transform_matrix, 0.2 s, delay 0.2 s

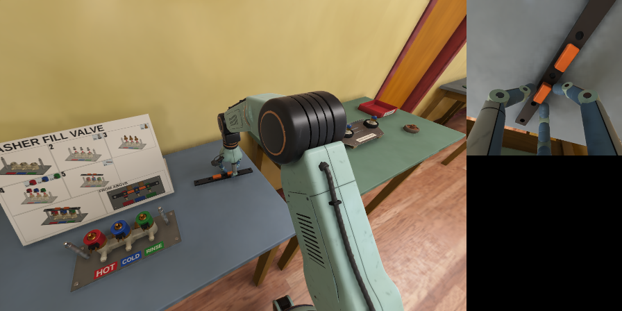R 545 18 959, 0 -1 -100, 100 -3 0, 32, tips 0 -24 147, 21 12 147, -21 12 147. Base. Camera 53 182 1516, 70 -25 -67, -33 -94 0
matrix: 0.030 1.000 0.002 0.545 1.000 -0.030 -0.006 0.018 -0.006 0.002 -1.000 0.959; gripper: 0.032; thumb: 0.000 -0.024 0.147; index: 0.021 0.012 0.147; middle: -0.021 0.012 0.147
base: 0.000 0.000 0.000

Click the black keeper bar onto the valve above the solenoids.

matrix: 0.030 1.000 0.002 0.546 1.000 -0.030 -0.006 0.018 -0.006 0.002 -1.000 0.959; gripper: 0.008; thumb: 0.000 -0.017 0.147; index: 0.015 0.009 0.147; middle: -0.015 0.008 0.147
